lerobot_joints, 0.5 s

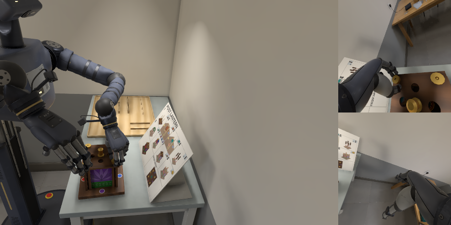R joints 94 95 -62 126 82 -90 45, 400 -420 418, 0 0 -100, 97 -26 0, 96, tips 15 -12 123, 21 106 124, 4 106 125, -13 107 122, -28 104 102. L joints 69 8 -85 99 44 -67 46, 453 -149 170, -1 -1 -100, -66 75 0, 30, tips 15 -25 124, 23 -69 125, 6 -69 125, -10 -40 65, -22 -40 58. Torso joints 763. Base. Camera 615 -836 817, 5 87 -50, 99 1 11
{"right_j1.pos": 94.3, "right_j2.pos": 94.8, "right_j3.pos": -62.2, "right_j4.pos": 126.2, "right_j5.pos": 82.2, "right_j6.pos": -90.0, "right_j7.pos": 44.5, "right_grip.pos": 100, "right_thumb_x.pos": 15.0, "right_thumb_y.pos": -12.1, "right_thumb_z.pos": 123.1, "right_index_x.pos": 21.1, "right_index_y.pos": 105.7, "right_index_z.pos": 124.2, "right_middle_x.pos": 4.0, "right_middle_y.pos": 106.3, "right_middle_z.pos": 125.3, "right_ring_x.pos": -12.5, "right_ring_y.pos": 106.7, "right_ring_z.pos": 121.6, "right_little_x.pos": -28.1, "right_little_y.pos": 104.4, "right_little_z.pos": 102.2, "left_j1.pos": 68.8, "left_j2.pos": 7.7, "left_j3.pos": -85.5, "left_j4.pos": 99.3, "left_j5.pos": 44.4, "left_j6.pos": -67.1, "left_j7.pos": 45.8, "left_grip.pos": 31, "left_thumb_x.pos": 15.3, "left_thumb_y.pos": -24.6, "left_thumb_z.pos": 124.2, "left_index_x.pos": 23.2, "left_index_y.pos": -69.3, "left_index_z.pos": 124.8, "left_middle_x.pos": 6.1, "left_middle_y.pos": -69.1, "left_middle_z.pos": 125.1, "left_ring_x.pos": -9.8, "left_ring_y.pos": -40.1, "left_ring_z.pos": 65.2, "left_little_x.pos": -21.5, "left_little_y.pos": -39.8, "left_little_z.pos": 57.5, "t1.pos": 763.3, "forward.pos": 0.0, "left.pos": 0.0, "turn_left.pos": 0.0}

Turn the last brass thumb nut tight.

{"right_j1.pos": 94.4, "right_j2.pos": 94.6, "right_j3.pos": -62.0, "right_j4.pos": 126.2, "right_j5.pos": 82.2, "right_j6.pos": -90.4, "right_j7.pos": 44.7, "right_grip.pos": 100, "right_thumb_x.pos": 14.9, "right_thumb_y.pos": -12.0, "right_thumb_z.pos": 123.1, "right_index_x.pos": 21.1, "right_index_y.pos": 105.6, "right_index_z.pos": 124.3, "right_middle_x.pos": 3.9, "right_middle_y.pos": 106.3, "right_middle_z.pos": 125.3, "right_ring_x.pos": -12.6, "right_ring_y.pos": 106.7, "right_ring_z.pos": 121.6, "right_little_x.pos": -28.2, "right_little_y.pos": 104.3, "right_little_z.pos": 102.2, "left_j1.pos": 68.0, "left_j2.pos": -5.4, "left_j3.pos": -87.4, "left_j4.pos": 94.0, "left_j5.pos": 31.3, "left_j6.pos": -99.7, "left_j7.pos": 93.3, "left_grip.pos": 19, "left_thumb_x.pos": 15.3, "left_thumb_y.pos": -31.7, "left_thumb_z.pos": 124.3, "left_index_x.pos": 23.2, "left_index_y.pos": -64.2, "left_index_z.pos": 124.8, "left_middle_x.pos": 6.1, "left_middle_y.pos": -62.5, "left_middle_z.pos": 125.1, "left_ring_x.pos": -9.8, "left_ring_y.pos": -40.1, "left_ring_z.pos": 66.0, "left_little_x.pos": -21.5, "left_little_y.pos": -39.3, "left_little_z.pos": 59.3, "t1.pos": 762.3, "forward.pos": 0.2, "left.pos": 0.0, "turn_left.pos": 0.0}
